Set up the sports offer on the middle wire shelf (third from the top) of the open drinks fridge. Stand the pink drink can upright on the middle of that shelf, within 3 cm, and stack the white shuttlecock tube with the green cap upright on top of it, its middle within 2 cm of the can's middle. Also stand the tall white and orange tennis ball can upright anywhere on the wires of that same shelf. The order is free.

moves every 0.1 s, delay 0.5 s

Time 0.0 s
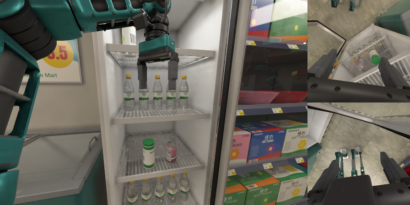C509 R609540289500600500582500443094e609498216 L502502332500600500418500557094e441475300

hold
L503503501499499498500
L507508502498498495500e495509512
L511514504496497492500e491515520
L514518506494496489500e490517522
L518521506493496487500e488521524
L521523506493495485500e487526526
L523525506492494484500e487529526
L523525506492494484500e487527521
L523525506493494484500
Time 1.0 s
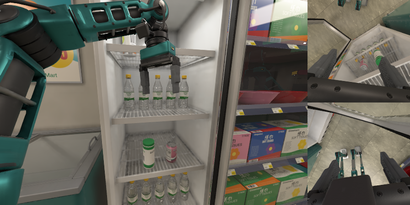C509 R609540289500600500582500443094e609498216 L506506333509599496416510554094e439478305

L522524506493494484500
L522523506492494484500
L522523506492493484500
L521522506493493484500
L520521506493493484500
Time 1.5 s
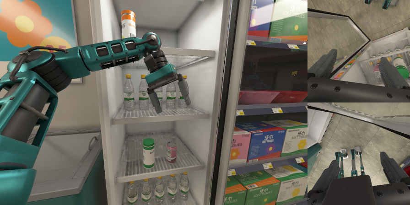C509 R609540289500600500582500443094e609498216 L518519336538591484419541541094e433491318

L519520506493492484500e490520506
L518519505493492484500e491517504
L516516505494492485500e490519504
L515515505494491485500e492521505
L514513505494491485500
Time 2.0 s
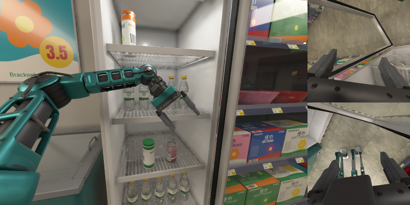C509 R609540289500600500582500443094e609498216 L530532339565573479431568524094e427504324

L513512504494491485500
L513510504494490485500
L512508504494490485500
L511506504494489485500
L511505504494489486500
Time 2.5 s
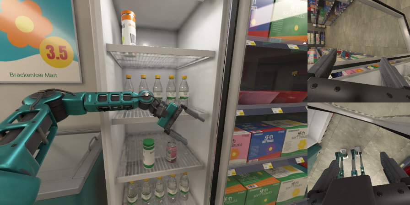C509 R609540289500600500582500443094e609498216 L539542342586548484452588504094e422515327

L513503504494489486500
L514502505494489486500
L516500507493489486500
L518499508493489486500
L521497510493489487500
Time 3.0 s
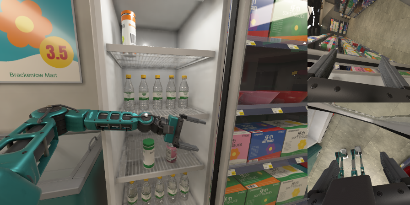C509 R609540289500600500582500443094e609498216 L546547344598521498479597487094e420527330

L523495511492489487500
L523495512492489487500
L522496512492489487500e532531502
L519496512492489487500
L516497512492489488500
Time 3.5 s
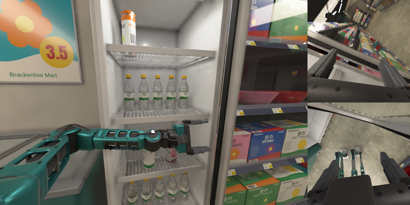C509 R609540289500600500582500443094e609498216 L555547348598496517509596473094e426545333

L511498510492489488500
L506500509492488488500
L500502508492488488500e522527490
L496504507492488488500
L492506506492487488500
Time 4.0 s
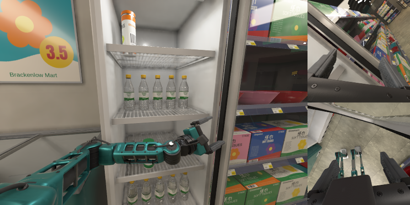C509 R609540289500600500582500443094e609498216 L566544355589477539538585464094e442561335

L489507505492487488500
L485509504492488489500
L482510504492488489500
L480511503492488489500
L478512503491488489500
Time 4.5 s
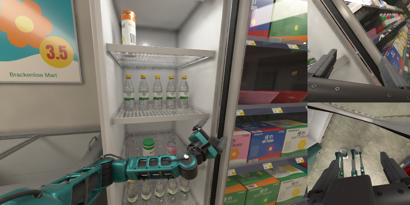C509 R609540289500600500582500443094e609498216 L567545360571466562564568464094e455574331

L476513503491488489500
L474513504490487490500
L472513504490487490500
L470513504490488490500
L469513504489489490500
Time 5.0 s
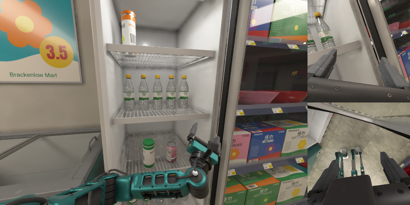C509 R609540289500600500582500443094e609498216 L558551362547465581584547472094e460585325

L468513505489488491500
L467512505489488491500
L468511504489489491500
L471509503490491492500
L474508503491492493500
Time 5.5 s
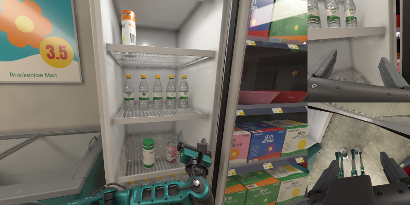C509 R609540289500600500582500443094e609498216 L542558364520476595596525486094e461592318

L478506502493492494500
L482504501494494495500
L486503501495495496500
L489503501496496497500
L493502501
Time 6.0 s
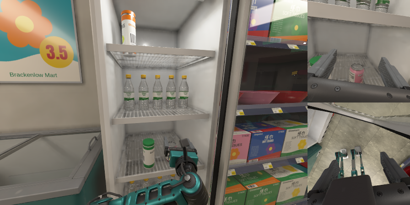C509 R609540289500600500582500443094e609498216 L525564366498494600600508502094e459597314

hold
hold
hold
R500502500 L500502500
R500508500e500507500 L500507500e500506502
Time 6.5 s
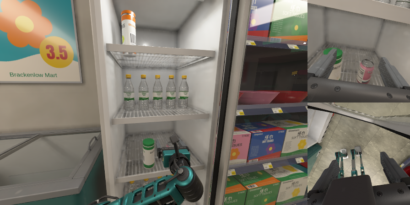C509 R609540289500600500582500443094e609498216 L517566367489505599599500511094e458598312

R500515500e500516500 L500515500e500514503
R500521500e500521500 L500521500e500520501
R500526500e501523500 L500526500e499522499
R500525500e501523500 L500525500e499522499
R500523500e501522500 L500523500e500522499
R500520500e500521500 L500520500e501521500
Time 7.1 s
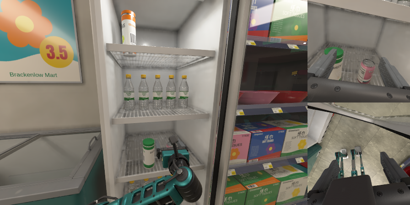C509 R609541289500600500582500443094e610498216 L516566367489505599599500511094e458598312

R500520500e500521500 L500520500e501521500
R500520500e500521500 L500521500e501520500
R500521500e500520500 L500521500e500520500
R500520500e500520500 L500520500e501520501
R500518500e499520500 L500518500e502520501
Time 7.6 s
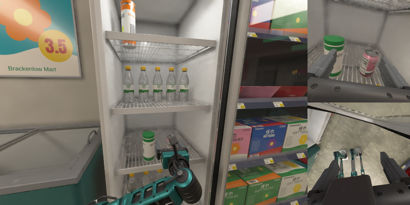C509 R609542289500600500582500443094e610498216 L516568367489505599599500511094e457599312

R500513500e498517500 L500513500e503518502
R500506500e499509500 L500506500e503509502
R500501500
hold
hold
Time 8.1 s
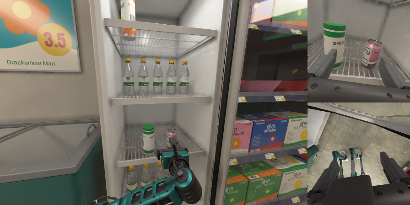C509 R609542289500600500582500443094e610498216 L516568367489505599599500511094e457599312

hold
L504501504
L509502509499499499500
L514502514499498499500
L516502517
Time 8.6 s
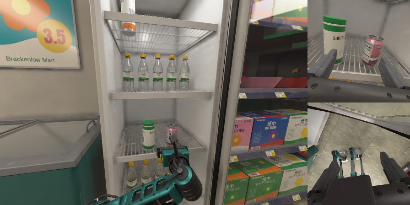C509 R609540289500600500582500443094e609498216 L516566367489505599599500511094e458598312

L517502519499499500500
L517502519499499500500
L516502517500499500500
L513502514500499500500
L510501510
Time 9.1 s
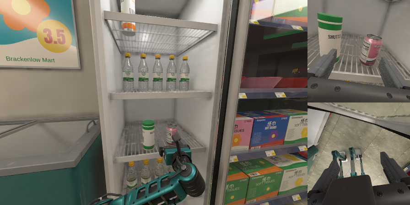C509 R609540289500600500582500443094e609498216 L520566370487505599599500513094e462597313

L507501507
L504501504
hold
hold
hold
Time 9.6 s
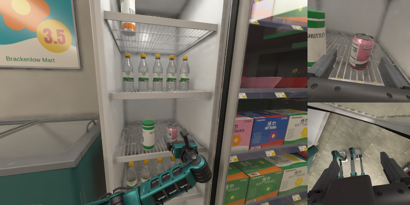C509 R609540289500600500582500443094e609498216 L529567380485506599599500516094e470594315

L499500507500498500500
L498500514
L497500520500499500500
L496500524
L496500526
L495500526
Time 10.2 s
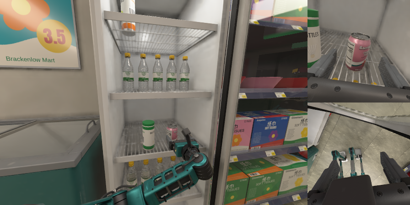C509 R609540289500600500582500443094e609498216 L531568382485506599599500515094e472593315

L496500523
L496500519
L497500514
L498500510
hold
